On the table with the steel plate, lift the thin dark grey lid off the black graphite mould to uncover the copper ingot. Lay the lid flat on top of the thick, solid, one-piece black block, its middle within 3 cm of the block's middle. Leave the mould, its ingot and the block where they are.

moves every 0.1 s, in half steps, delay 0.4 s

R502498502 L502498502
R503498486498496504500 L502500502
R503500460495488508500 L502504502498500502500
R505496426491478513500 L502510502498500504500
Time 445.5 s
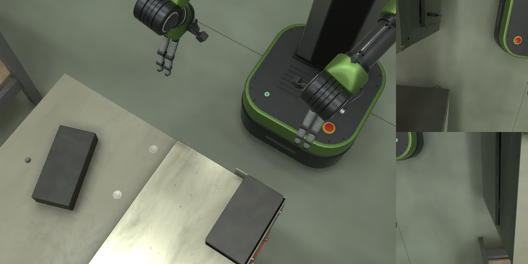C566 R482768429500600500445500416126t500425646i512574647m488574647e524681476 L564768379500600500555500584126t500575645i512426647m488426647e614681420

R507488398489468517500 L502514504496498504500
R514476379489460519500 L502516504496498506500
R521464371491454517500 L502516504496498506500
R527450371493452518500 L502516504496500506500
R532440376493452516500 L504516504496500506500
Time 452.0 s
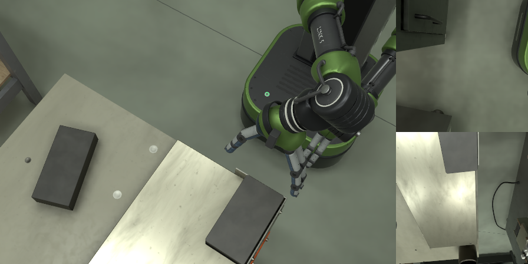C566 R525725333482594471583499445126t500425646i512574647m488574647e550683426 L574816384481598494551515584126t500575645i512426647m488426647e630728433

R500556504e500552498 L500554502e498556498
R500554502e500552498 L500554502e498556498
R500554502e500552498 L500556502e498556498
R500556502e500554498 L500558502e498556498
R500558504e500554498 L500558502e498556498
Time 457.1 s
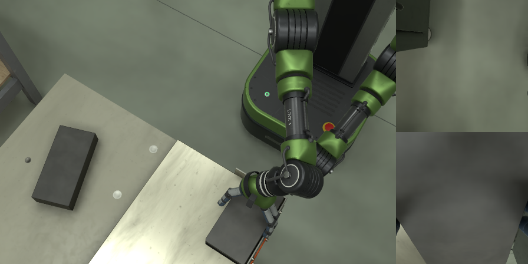C566 R523804329483594471584499446116t500428646i512561647m488561647e549739421 L574879384481598494551515584126t500575645i512426647m488426647e630793433

Rt500534501i500469500m500469500
hold
R500498504
R500498504500500502500
hold
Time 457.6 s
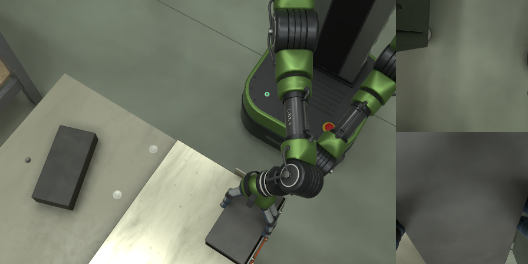C566 R523804329483594471584499446106t500437647i512560647m488560647e549739421 L574879384481598494552515584126t500575645i512426647m488426647e630793433

hold
R500486504
R498474504
R494452506
R485434509500498502500
R463428520500496500500
R434430530500492500500
R403444540500490500500
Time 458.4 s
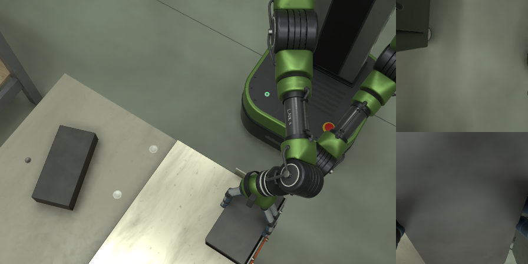C566 R523803329483594471584499446106t500437647i512560647m488560647e549740422 L574879384481598494551515584126t500575645i512426647m488426647e630793433

R383462546500488500500
R372480552500488500500
R370488551498488502500
R370494551498488502500
R370498551500486502500
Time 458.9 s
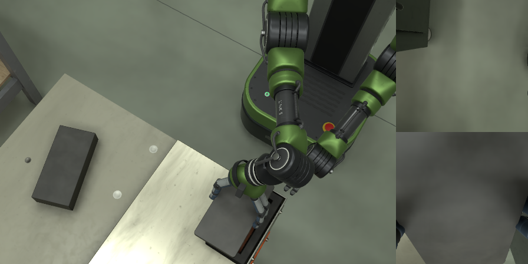C566 R514791332484594470586499449106t500437647i512560647m488560647e545747426 L574879384481598494551515584126t500575645i512426647m488426647e630793433

R370502551500486500500
R370502551500486500500
R370504551500488502500
R370504551500488502500
R370504551498488502500
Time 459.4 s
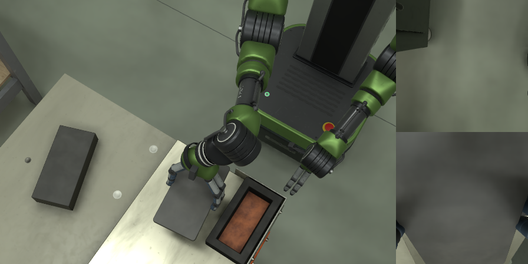C566 R488789341486594469590499457106t500437647i512560647m488560647e532756433 L574879384481598494551515584126t500575645i512426647m488426647e630793433

R370506551498488500500
R370508551498488500500
R370508551500488502500
R370508551500488502500
R372508550500488502500
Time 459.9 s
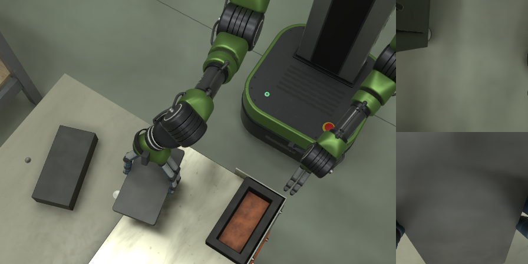C566 R461791351489594468594499466106t500437647i512560647m488560647e519758439 L574879384481598494551515584126t500575645i512426647m488426647e630793433

R372508552498488500500
R374508550498488502500
R381508548498488502500
R393508543500488502500
R414506534
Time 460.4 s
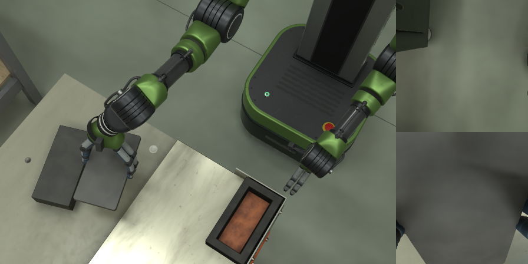C566 R434794361493594467597499474106t500437647i512560647m488560647e505754444 L574879384481598494551515584126t500575645i512426647m488426647e630793433

R438502526500494500500
R465498516
hold
hold
hold
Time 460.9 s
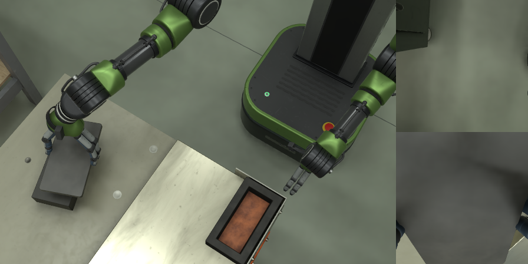C566 R410797369495594467598499483106t500437647i512560647m488560647e491741447 L574879384481598494552515584126t500575645i512426647m488426647e630793433

hold
R504492504498500502500
hold
R506494504
hold
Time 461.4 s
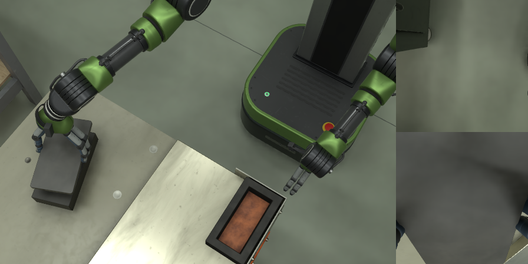C566 R405798371496594467599498484106t500437647i512560647m488560647e487734446 L574879384481598494552515584126t500575645i512426647m488426647e630793433

hold
hold
R504498502 L502504500
R504510502e496504496 L502518502e498518498
R504528502e496522496 L502536500e498534498
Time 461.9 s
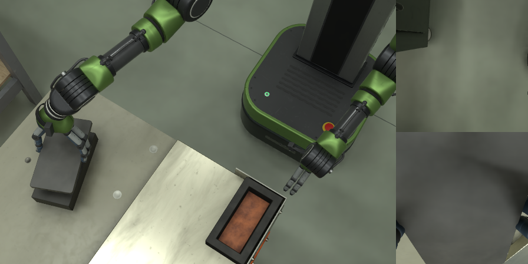C566 R405798371496594466599499484106t500437647i512560647m488560647e487736447 L574879384481598494552515584126t500575645i512426647m488426647e630793433

R504546502e496536496 L500550500e498548498
R504550502e496542496 L500554500e498554498
R504542502e498546498 L500546500e500554500
R504524504e498532498 L500530500e500538500
hold
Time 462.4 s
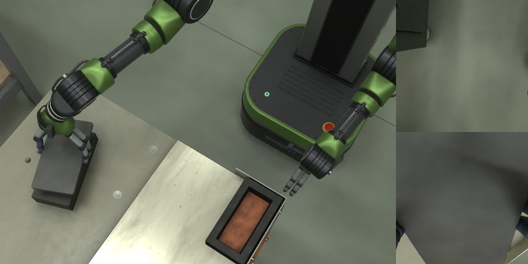C566 R405802371496594466599499484106t500437647i512560647m488560647e487738447 L574883384481598494552515584126t500575645i512426647m488426647e630795433

hold
hold
hold
hold
R504500502t500520502i500481501m500481501
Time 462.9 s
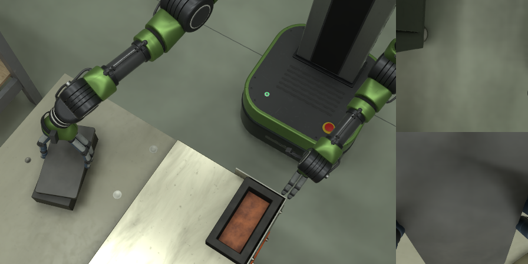C566 R405809371496594466599499484106t500437647i512560647m488560647e487746447 L574890384481598494551515584126t500575645i512426647m488426647e630804433

Rt500503501i500497501m500497501
Rt500499500i500501500m500501500
Rt500498500i500503500m500503500
Rt500497501i500503500m500503500
Rt500495500i500509500m500508500
Rt500493500i500510500m500510500
Rt500495499i500508500
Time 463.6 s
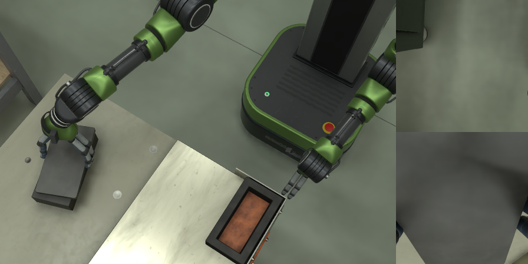C566 R405809371496594466599499484110t500434647i512561647m488561647e487746447 L574890384481598494551515584126t500575645i512426647m488426647e630804433

Rt500497499m500504500 L502498502
Ri500501500
R504488504
R504470506t500499500
R505448510
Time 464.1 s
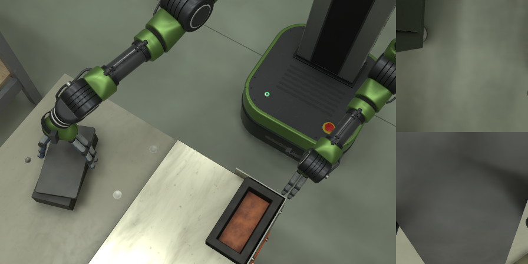C566 R405809371495594466599499484126t500426646i512573647m488573647e487746447 L574890384481598494552515584126t500575645i512426647m488426647e630804433

R507424518
R506408526
R508400533
R508402535
R508412535
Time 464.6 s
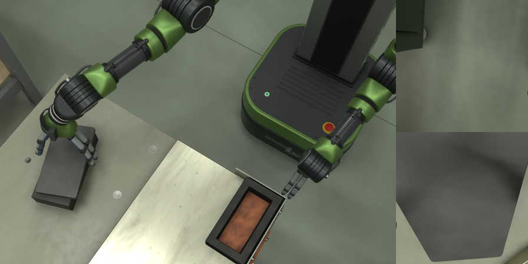C566 R405804371495594466599499484126t500425646i512574647m488574647e488749448 L574890384481598494552515584126t500575645i512426647m488426647e630804433

R508428531
R505456520
R503476510
hold
hold
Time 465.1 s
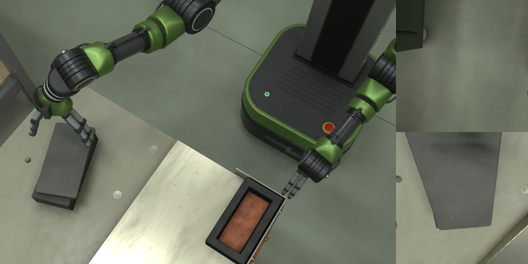C566 R406786378495594465599499484126t500425646i512574647m488574647e488754451 L574890384481598494551515584126t500575645i512426647m488426647e630804433

hold
hold
hold
R504498500
R504498498
hold
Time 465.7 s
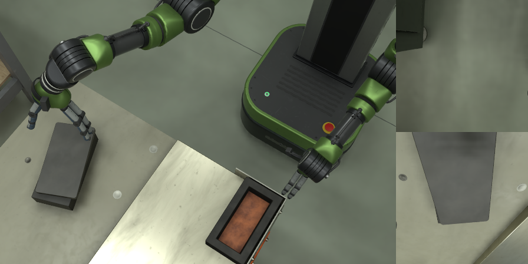C566 R406782379495594466599499484126t500425646i512574647m488574647e488754451 L574890384481598494552515584126t500575645i512426647m488426647e630804433

hold
hold
hold
hold
hold
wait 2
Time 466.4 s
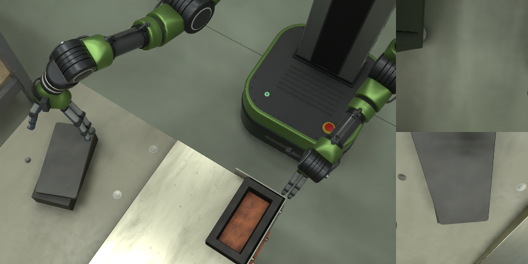C566 R407782379495594466599499484126t500425646i512574647m488574647e488754451 L574890384481598494551515584126t500575645i512426647m488426647e630804433

hold
hold
hold
hold
hold
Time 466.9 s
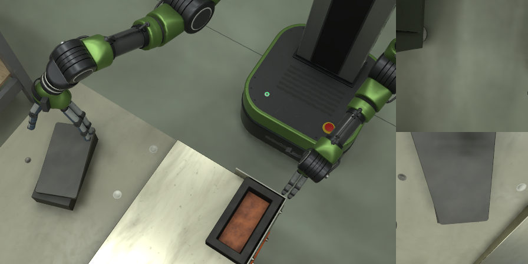C566 R407782379495594466599499484126t500425646i512574647m488574647e488754451 L574890384481598494551515584126t500575645i512426647m488426647e630804433

done
